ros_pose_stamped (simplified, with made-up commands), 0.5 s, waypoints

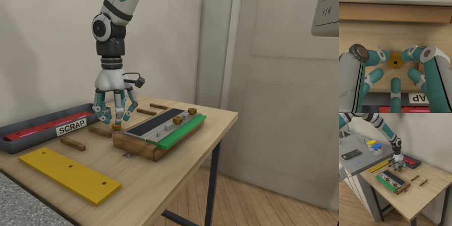R 639 -142 43, -1 0 -100, 95 32 -1, 41, tips 0 -28 146, 27 -9 147, 17 24 147, -17 24 146, -27 -9 146. Base. Camera 367 396 258, 18 -93 -32, -98 -20 3
pose: {position: {x: 0.6390, y: -0.1416, z: 0.0432}, orientation: {x: -0.584, y: -0.811, z: 0.004, w: 0.005}}
gripper: {position: 0.0415}
thumb: {thumb_x: 0.0000, thumb_y: -0.0284, thumb_z: 0.1462}
index: {index_x: 0.0274, index_y: -0.0088, index_z: 0.1467}
middle: {middle_x: 0.0169, middle_y: 0.0236, middle_z: 0.1465}
ring: {ring_x: -0.0166, ring_y: 0.0235, ring_z: 0.1463}
little: {little_x: -0.0274, little_y: -0.0091, little_z: 0.1462}
base: {forward: 0.0000, left: 0.0000, turn_left: 0.000}

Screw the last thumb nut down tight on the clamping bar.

pose: {position: {x: 0.6401, y: -0.1442, z: 0.0193}, orientation: {x: -0.586, y: -0.810, z: 0.003, w: 0.002}}
gripper: {position: 0.0411}
thumb: {thumb_x: 0.0000, thumb_y: -0.0280, thumb_z: 0.1456}
index: {index_x: 0.0272, index_y: -0.0092, index_z: 0.1467}
middle: {middle_x: 0.0168, middle_y: 0.0232, middle_z: 0.1464}
ring: {ring_x: -0.0161, ring_y: 0.0237, ring_z: 0.1461}
little: {little_x: -0.0275, little_y: -0.0092, little_z: 0.1462}
